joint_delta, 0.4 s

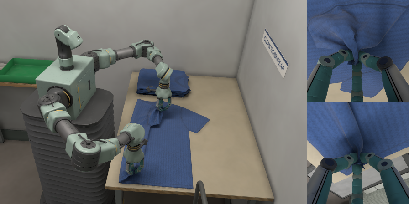R joints 98 47 -112 121 -120 87 -81, 417 -217 846, 0 0 -100, 63 -77 0, 4, tips 0 -8 147, 7 6 148, -11 5 147. L joints 90 51 -94 112 121 -104 33, 459 254 883, 0 0 -100, -49 87 0, 4, tips 0 6 147, 10 -8 147, -8 -7 147. Torso joints 317. Base. Camera 680 -1142 1936, -16 80 -58, 97 22 4

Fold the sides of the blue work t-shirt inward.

R504502501507502504502529t500527482i467480469m532483473 L507503498509507497507529t500472480i468520472m531521472 B500500500
